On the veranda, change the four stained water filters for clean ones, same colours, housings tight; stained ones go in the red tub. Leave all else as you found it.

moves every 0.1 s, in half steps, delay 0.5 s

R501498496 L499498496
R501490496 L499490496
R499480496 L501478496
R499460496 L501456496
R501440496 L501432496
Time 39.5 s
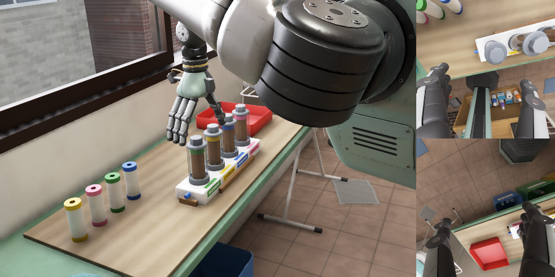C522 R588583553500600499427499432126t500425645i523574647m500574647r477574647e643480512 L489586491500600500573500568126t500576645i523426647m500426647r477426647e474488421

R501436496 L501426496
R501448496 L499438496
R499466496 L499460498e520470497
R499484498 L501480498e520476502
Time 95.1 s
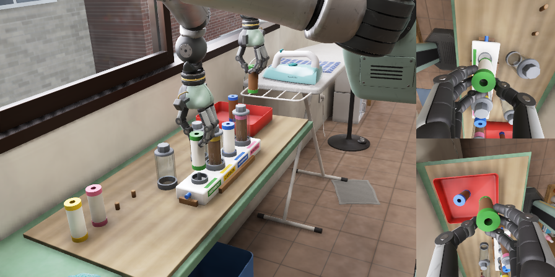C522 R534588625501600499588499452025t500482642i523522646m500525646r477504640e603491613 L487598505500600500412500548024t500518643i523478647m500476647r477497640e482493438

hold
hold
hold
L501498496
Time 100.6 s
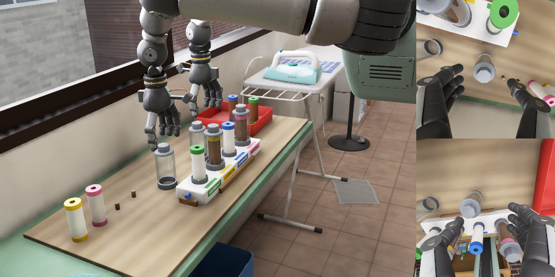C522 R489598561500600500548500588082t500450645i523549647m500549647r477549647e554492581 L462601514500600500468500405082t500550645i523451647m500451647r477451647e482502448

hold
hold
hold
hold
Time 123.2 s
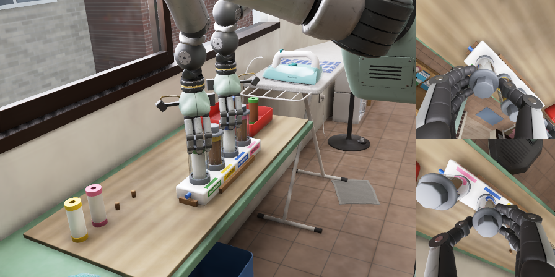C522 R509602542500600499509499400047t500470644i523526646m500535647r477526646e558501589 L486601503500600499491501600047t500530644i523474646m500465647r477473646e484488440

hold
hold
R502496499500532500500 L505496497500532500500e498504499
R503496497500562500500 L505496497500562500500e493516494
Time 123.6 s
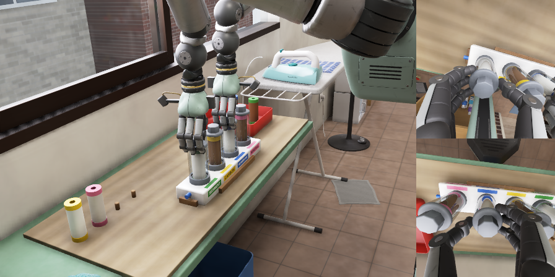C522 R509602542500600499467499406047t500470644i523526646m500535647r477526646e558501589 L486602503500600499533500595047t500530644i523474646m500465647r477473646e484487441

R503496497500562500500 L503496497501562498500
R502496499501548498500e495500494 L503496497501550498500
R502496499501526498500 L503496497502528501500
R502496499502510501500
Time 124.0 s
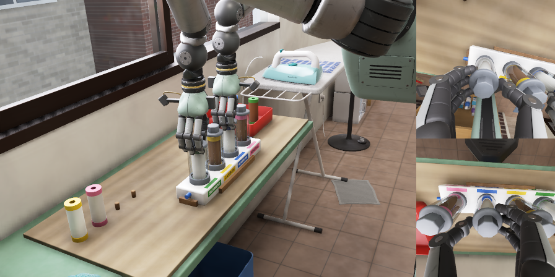C522 R509602542500600500462499408047t500470644i523526646m500535647r477526646e558499589 L486602502500600500539500592047t500530644i523474646m500465647r477473646e484487441

hold
Rt500534487r500483495 L502496499
hold
hold
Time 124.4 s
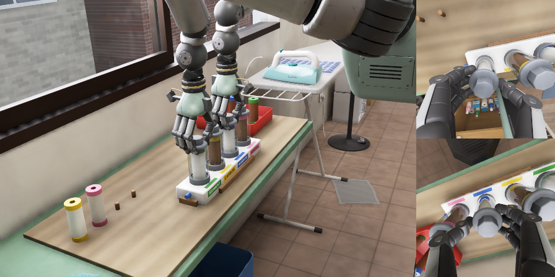C522 R509602541500600499429500429048t500470644i523525646m500535647r477527646e558501589 L487602502500600500572500569047t500530644i523474646m500465647r477473646e484488440

R501496498 L502494499
L503494497
hold
hold
L503494497501524498500
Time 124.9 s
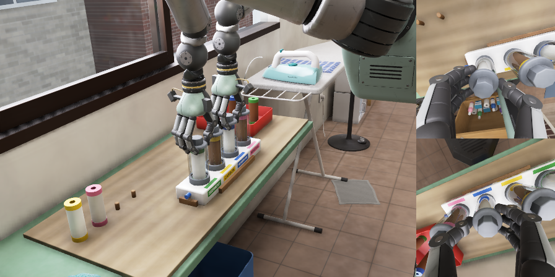C522 R509602541500600500429500429048t500470644i523525646m500535647r477527646e558501589 L487602502499600500573500568047t500530644i523474646m500465647r477473646e484488440

L503494497500546500500
L505494497500548500500i500517495r500516496e499504502
L504494499500540500500i500519494r500513497e493516494
L501494502501524498500
Li500523493r500508498
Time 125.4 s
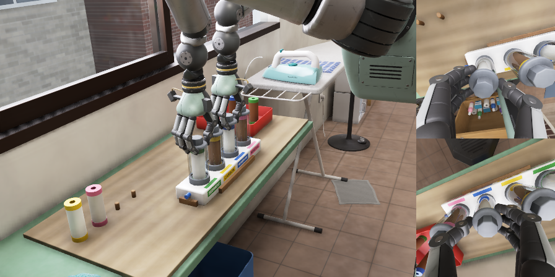C522 R509602541500600500429500429048t500470644i523525646m500535647r477526646e558501589 L487602502500600500574500567048t500530644i523474646m500465647r477474646e484488440

hold
hold
R502496499500504500500t500518495i500493498m500486498r500491498 L503494503502504501500t500482495i500512498m500514498r500504499
R502496499500502500500t500501500i500499500m500499500r500499500 Lt500501500i500500501m500501500r500501500
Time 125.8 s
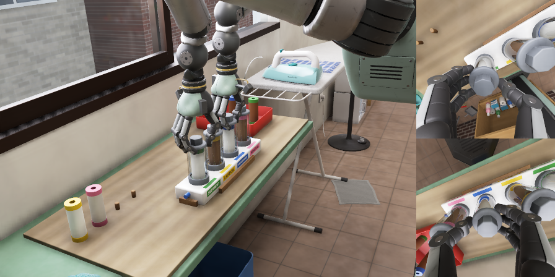C522 R509602541500600500429500429048t500469644i523525646m500535647r477526646e558501589 L487601501500600500590500544047t500530644i523470646m500465647r477478645e483489439

Rt500499500i500501500m500501500r500501500 L503496503502504499500i500499500m500499500r500499500
R502496501500502500500 L501496504502502499500
R502496501500500500500t500500499i500501500m500501500r500501500 L501496504500500500500t500500499r500499500
R502498501500498500500i500501500m500501500r500501500 Lt500501500i500500499m500499500r500499500
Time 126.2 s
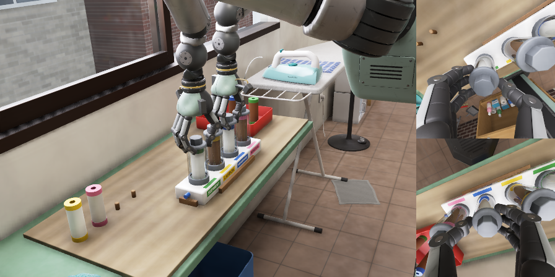C522 R509602541500600500429500429048t500469644i523525646m500535647r477526646e558501589 L487601501500600499590500544047t500530644i523471646m500465647r477478646e483489439

R502496501t500497500i500506500m500505500r500505500 L503496503500498500500t500504500i500496500m500496500r500495500
R504492501500498500500t500492500i500514500m500507500r500512500 L503492503t500510501i500491500m500491500r500486500
R504480499t500487500i500519500m500510500r500514500 L501480502t500512500i500489500m500490499r500478499
R502468499t500487500m500511499r500514500e504480499 L502468501t500513500i500488500m500489499r500479499
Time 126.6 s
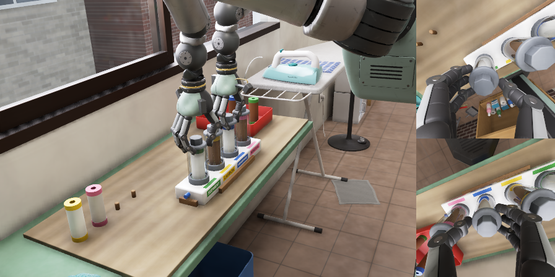C522 R509602541500600500429500429053t500466645i523526646m500537647r477528646e558501589 L487601501500600500590500544052t500532644i523468647m500463647r477476646e483489439

R502454499t500489500i500511500m500510499r500511500e507454492 L502452499t500511500i500490500m500491500r500486500
R505446504500504500500e512446493 L506446502m500495500r500495500
R517446526500520500500m500502500e530460517 L517450526500506500500m500499500r500499501
R533454556500540500500m500499500e550478542 L531460555500512500500m500501500
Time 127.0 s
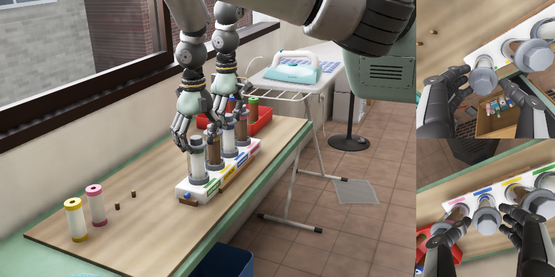C522 R509601541500600500431500428062t500462645i523535646m500542647r477535647e558500589 L487600502500600500590500544063t500538645i523463646m500457647r477467646e483489439

R543478580500550500500m500498500r500501500e559494553 L541480579500514500500m500502500
R547500587500552500500m500497500e561490547 L545498587500516500500m500503500
R537518565500542500500e543496532 L535514563500512500500
R521524534500528500500 L521520534500508500500
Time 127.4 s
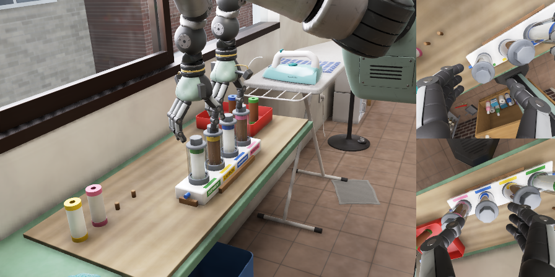C522 R510591542500600500429500430084t500450645i523548646m500552646r477548647e560492588 L487590503500600500590500544084t500549645i523452647m500448647r477451646e485484437

R507518511501514498500 L507514511
R501506498500504500500 L501506498
hold
hold
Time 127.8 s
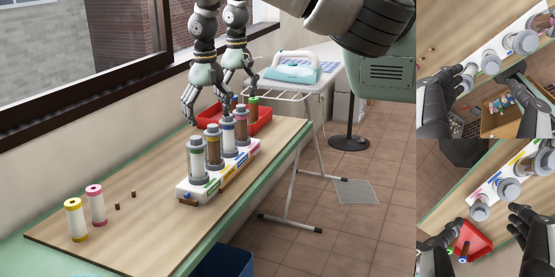C522 R518588559500600500408500460083t500450645i523549646m500550646r477549647e573488598 L496587519500600500594500534083t500550645i523451646m500450647r477451647e489481450

hold
hold
hold
hold
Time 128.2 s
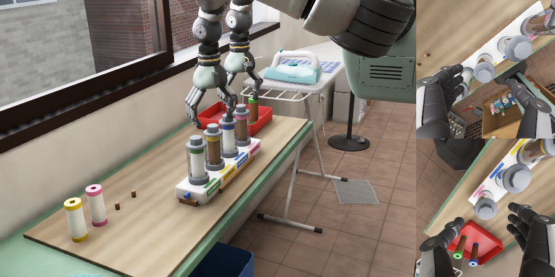C522 R520591561500600500405500469082t500449645i523549646m500549646r477549647e576490601 L497590522500600500595500532082t500550645i523451646m500451647r477451647e490483456

R501500496 L501500496
R501500496 L499502496
R501500496
hold
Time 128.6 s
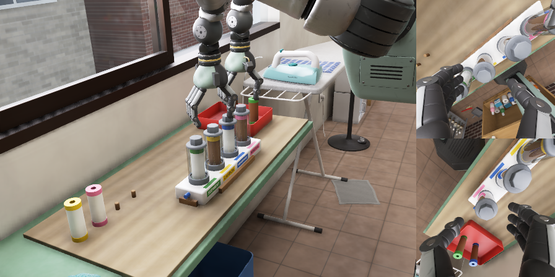C522 R520591562500600500405500469082t500449645i523549646m500549646r477549647e576490601 L497590522500600500595500532082t500550645i523451646m500451647r477451647e489483456

L502498499
hold
R503508497t500503500i500496500m500496500r500497500 L502508499t500497500i500504500m500504500r500503500
R504528495t500507500i500492500m500492500r500493500 L503528497t500494500i500507500m500507500r500507500
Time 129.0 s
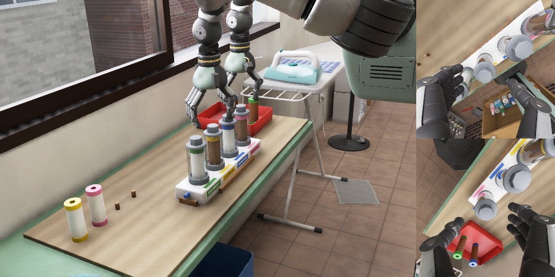C522 R520592561500600500405500469082t500449645i523549646m500549646r477549647e576490601 L497591522500600500595500532082t500550645i523451646m500451647r477451647e489483456

R504542495t500510500i500489500m500490500r500490500 L501542496t500490500i500510500m500510500r500510500
R503544497t500510500i500488500m500489500r500489500 L501544498t500490500i500511500m500511500r500511500
R502534499t500508500i500488500m500489500r500488500 L501534498t500492500i500512500m500511500r500511500
R503518497t500507500i500488500m500488500r500488500 L503518497t500493500i500512500m500512500r500512500
R503506497t500509500i500495500m500490500r500490500 L503506497t500491500i500510500m500511500r500511500
Rt500511500i500495500m500501500r500495500 Lt500490500i500505500m500499500r500505500
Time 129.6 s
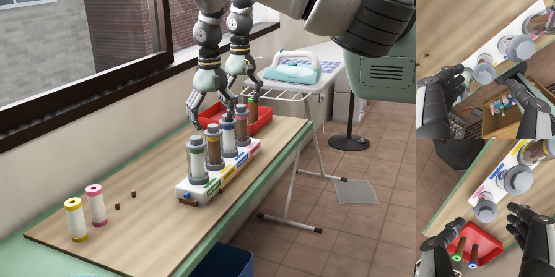C522 R520594561500600500405499469077t500452645i523546646m500546646r477546647e575492601 L497593522500600500595500532077t500548645i523454646m500454647r477454647e489485457

Rt500502500i500499500m500498500r500499500 Lt500499500i500500499m500501500r500500499
Rt500514496i500492498m500490498r500494498 Lt500488497i500505498m500509498r500505498
Rt500526491i500486497m500479496r500486496 Lt500475492i500513497m500519496r500513497
Rt500533487i500483495m500475494r500481494 Lt500466486i500518495m500525494r500518495
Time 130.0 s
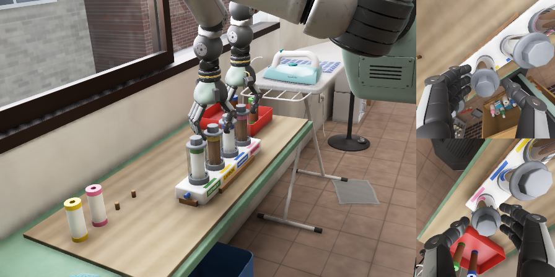C522 R520602561500600500405500469056t500461645i523532646m500535646r477532647e573496601 L497601522500600500595500532055t500539645i523468647m500466647r477467647e488490458

Rr500483495 L501498498t500467487
R501498498500496500500t500535486i500483495m500473493r500481494 L501498498500496500500t500465486i500518495m500527493r500517495
R501498498501490498500 L501498498500490500500
R501498498502476499500e493490494 L502498499500476500500i500517495
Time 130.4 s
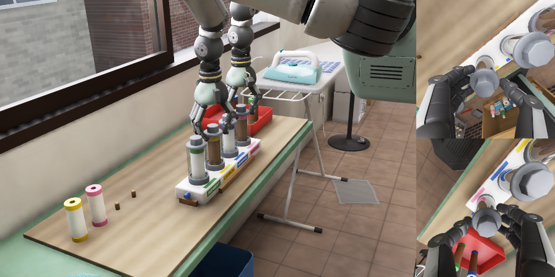C522 R520602560499600500405499469051t500467645i523527646m500535647r477528647e573496601 L497601522500600500595500532051t500534645i523473646m500465647r477472646e488490458

R502496499502458501500 L502498501500458500500
R501496498500436500500 L500498500500436500500
R500498500500412500500e491482487 L500496500502410501500
R501498498502396501500 L500496500502396501500
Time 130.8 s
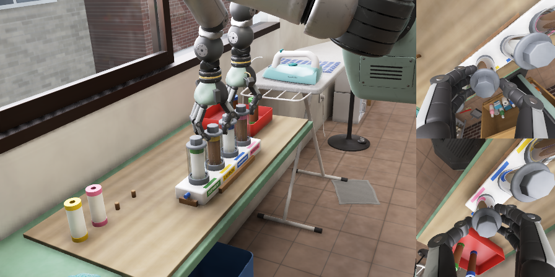C522 R520602561500600499406499466048t500468644i523524645m500534647r477525646e573497601 L497601522500600500594500534048t500532644i523476645m500467647r477476646e488490458

R499498498502390501500 L500498500500390500500
R499498498500390500500e490480484 L500498500500390500500e493524496
R499498498500390500500 L499496498502390501500
R499498498502392501500e492494491 L499496498502392501500
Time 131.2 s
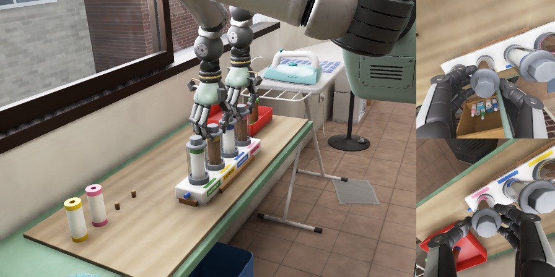C522 R520602561500600499424499435048t500468644i523524645m500534647r477525646e573495600 L497601522500600500575500566048t500532644i523476646m500467647r477476646e487492458

R499498496502392501500 L499498498500394500500e498508499
R499498496500392500500e494494492 L499498498500394500500e501498502
R499498496500394500500e496508501 L499496496500394500500e502498501
R499498496501392502500 L499496496502390501500e501494498
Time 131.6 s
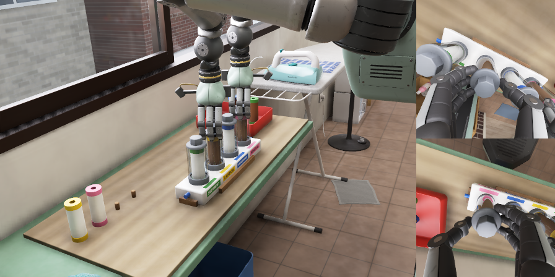C522 R520602561500600499496499400048t500468644i523524645m500534647r477525646e572490598 L497601522500600500504500600048t500532644i523476646m500467647r477476646e485498456

R500498494501392502500e498506501 L499498496502390501500
R500498494502390501500 L500496494500392500500e500498500
R500498494500390500500e495498494 L500498494500392500500e500500500
R502498494499394502500e499508502 L500498494500394500500e500502500
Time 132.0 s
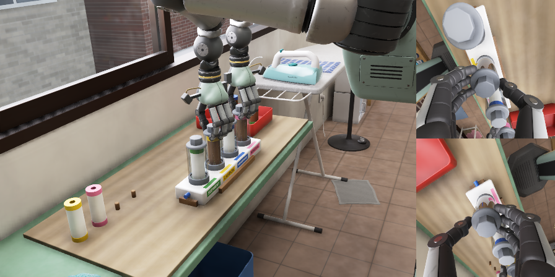C522 R520602561501600499569499428048t500468644i523524645m500534647r477525646e571487596 L496601522500600499431500572048t500532644i523476646m500467647r477476646e484500456

R502498494499394502500 L500496494500392500500e500500500
R502498494502392501500e497500497 L502498494500392500500e498502501
R502498494502392501500e498506501 L502498494499392502500e502496501
R502498494500392500500 L502498492500392500500e500500500
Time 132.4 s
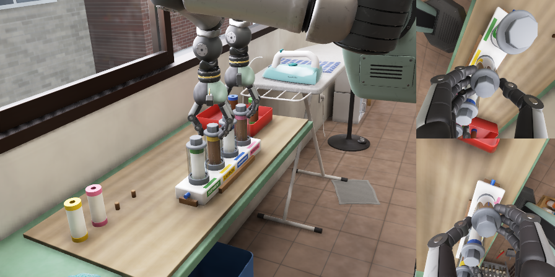C522 R519602561501600500600499501048t500468644i523524646m500534647r477525646e570488596 L496601521500600500400500499048t500532644i523476646m500466647r477476646e484500455

R504498495499392502500e499502502 L502498492500394500500e501502498
R503498497499402502500e503508505 L502498492500404500500e501496502
R503498497500426500500 L502498494500424500500e501500502
R503498497500452500500 L502498494500450500500
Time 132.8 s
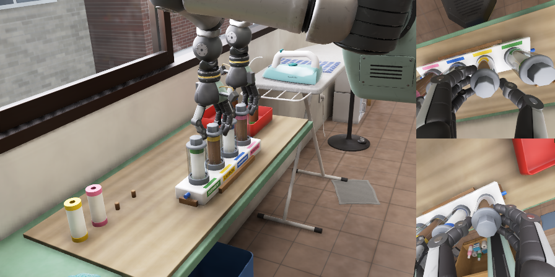C522 R519602560501600501568499573048t500468644i523524646m500534647r477525646e570487595 L496601521500600500432500427048t500532644i523476646m500466647r477476646e484500455

R501498496500478500500 L502498494500478500500
hold
hold
R501498498500500500500t500527491i500488497m500479495r500487497 Lt500473491i500513496m500520495r500512496
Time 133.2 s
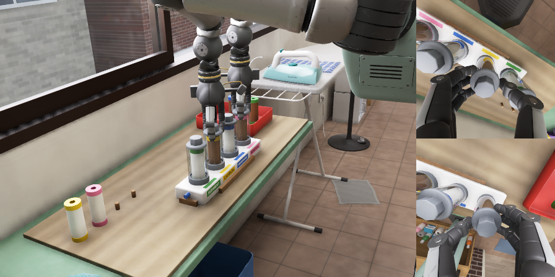C522 R520602560500600500501500600048t500468644i523524646m500534647r477525646e571487596 L497601521500600500499500400048t500532644i523476646m500466647r477476646e484499454

R502498499500498500500t500509498i500496499m500493499r500495499 L501498496500498500500t500491498i500505499m500507499r500504499
Rt500499500i500501500m500501500r500501500 L501498498500500500500t500501500i500499500m500500501r500499500
R502498501500506500500 L501498498499506502500m500499500
R501498498500522500500r500501500 L501498498499522502500
R501500498500542500500t500500499i500501500m500501500 L501498498498544499500t500500499i500499500m500500499r500499500
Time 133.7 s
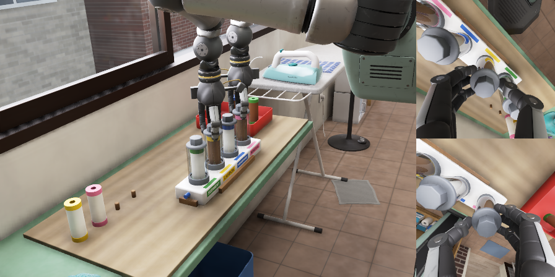C522 R520602560500600500485500599048t500468644i523524646m500534647r477525646e571486595 L497601521500600500515500401048t500532644i523476646m500466647r477476646e484500454

R502500501500572500500t500498500i500503500m500503500r500503500 L501498498498572499500t500502500i500498500m500498500r500497500
R502498501500596500500t500493500i500510500m500507500r500509500 L501500498500596500500t500507500i500491500m500494500r500490500e508476509
R502498499500608500500t500491501i500515500m500506500r500513500 L502500499500610500500t500509501i500487500m500493500r500488501
R501498498500612500500t500493501i500511500m500503500r500509500 L502498499500612500500t500506501i500490501m500496500
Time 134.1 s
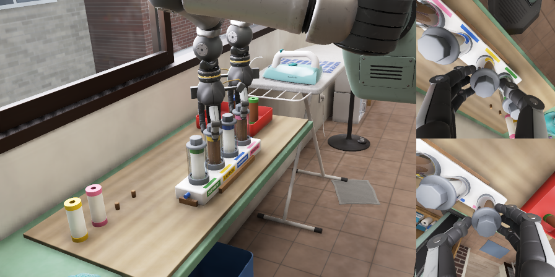C522 R520601560500600500486500599052t500466644i523525646m500536647r477527646e571486595 L497601521500600500514500401052t500534644i523474646m500464647r477474646e484500454

R501500498500610500500t500498500i500505500m500499500 L502498499500610500500t500502500i500495500m500500499e510476509
R501498498500612500500t500501500m500498500 L501498498500612500500t500499500i500499500m500502500
R502498499500612500500m500498500e500518506 L502498499500612500500t500499500m500503500e513472512
R502498499500612500500m500498500 L502498499500612500500
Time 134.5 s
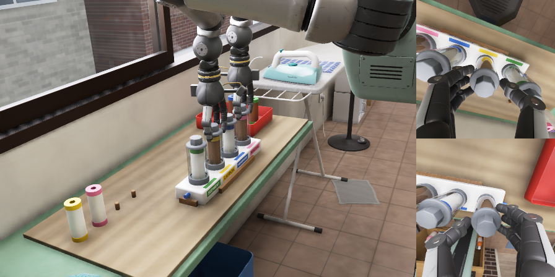C522 R520602561500600500535500594057t500464644i523529646m500539647r477530646e571490598 L496601521500600500465500406056t500536644i523470646m500462647r477470646e485497456

R502498499500608500500 L502498499500608500500m500501500
R502498499498612499500 L502498499500612500500e516474515
R502498499498612499500 L501500498500612500500
R502498501500612500500e499510502 L500498500500612500500e507492506
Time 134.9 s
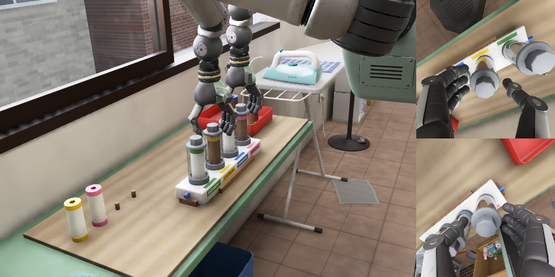C522 R519602560500600500593500537065t500458645i523539646m500541647r477539646e572495600 L496601521500600499407500463064t500541645i523461647m500459646r477461647e487491458

R501500498500612500500e495492494 L502498499500610500500
R501498496500610500500 L502500499500610500500e498506501
R503498497500610500500 L502498499500610500500e493512496
R502500499500612500500e498500499 L501500498500612500500
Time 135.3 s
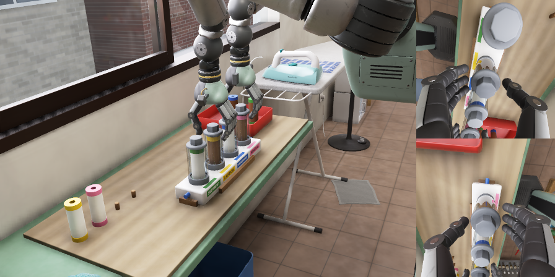C522 R520602560500600500590500457063t500459645i523539646m500539647r477539646e573499602 L497601521500600499410500544062t500541645i523461647m500461647r477461647e490485460

R501498498500610500500 L501498498500612500500e500500500
R503496497498608499500e498506499 L503498497500610500500e496506499
R503498497498610499500e499496498 L503500497500610500500e498506499
R501498498500608500500e497494497 L502498499500606500500e501500502
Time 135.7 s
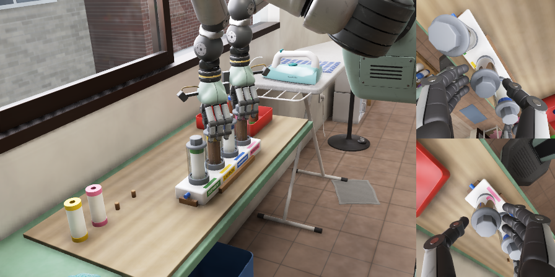C522 R520602561500600500529500404062t500459645i523539646m500539647r477539646e573500602 L497601522500600500471500596062t500541645i523461647m500461647r477461647e492483461

R501498498500588500500 L502498499500586500500e499502502
R502498499500564500500 L501498498500564500500e494510498
R502498499500534500500 L501498498500534500500
R503500497500512500500
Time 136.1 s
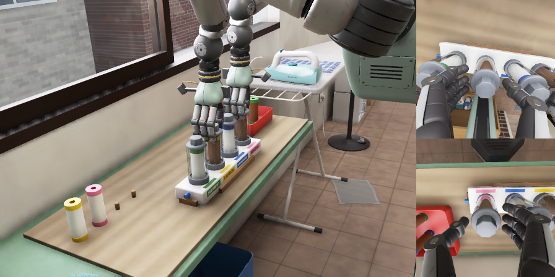C522 R520602561500600500448500415062t500459645i523539646m500539647r477539646e574501603 L497601521500600500552500585062t500541645i523461647m500461647r477461647e491484461

L501498498500502500500
R502498499
hold
R501498498
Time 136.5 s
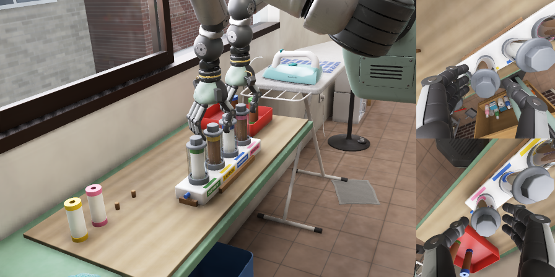C522 R520602561500600500407500464062t500459645i523539646m500539647r477539646e574501603 L497601522500600500593500536062t500541645i523461647m500461647r477461647e491484461

hold
R502498499500498500500t500504500i500497500m500496500r500497500 L502498499500496500500t500496500i500503500m500503500r500504500
R504498499500494500500t500507500i500493500m500493500r500493500 L504498499500494500500t500493500i500507500m500507500r500507500
R504498499500492500500t500510500i500490500m500490500r500490500 L504498499500494500500t500490500i500510500m500510500r500510500
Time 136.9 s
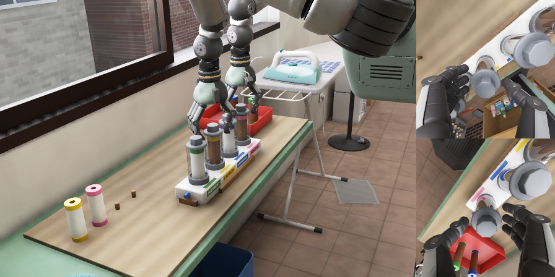C522 R520602561500600500405500469062t500459645i523539646m500539647r477539646e574501603 L497601522500600500595500531062t500541645i523461647m500461647r477461647e491484461

R502498499500494500500i500493500m500494500r500494500 L504498499502494501500t500493500i500507500m500507500r500502500
R502498499500484500500t500507499i500499500m500496499r500499500 L502498499502482501500t500493498i500502499m500503499r500502499
R502498499500462500500t500518495i500494499m500489498r500494499 L502498499500464500500t500481494i500507498m500511497r500508497
R502498499502438501500t500530489i500487497m500481496r500487497 L502500499500438500500t500468488i500513496m500519495r500516496
R501498498502412501500t500531487i500486496m500478494r500486496e494482492 L501498498500412500500t500468487i500514496m500522495r500515496
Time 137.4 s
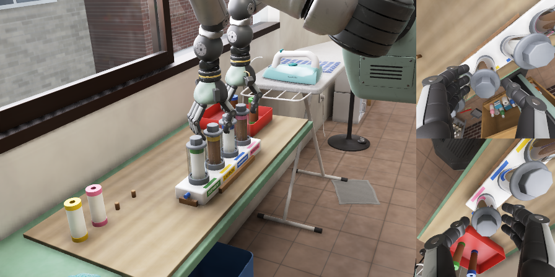C522 R520602561500600500406500467057t500462645i523536646m500536647r477536646e574501603 L497601522500600500594500533057t500538645i523463647m500463647r477464647e491484461

R499498498500396500500t500534485i500482495m500471492r500483495 L499496498500396500500t500466486i500515496m500528493r500518495
R499496496500394500500m500470493 L499496498500394500500
R499496496502392501500i500483496r500484496e493478489 L499496496502392501500r500518496
R500496494502392501500i500484496m500471493r500485496 L501496496502394501500i500514497
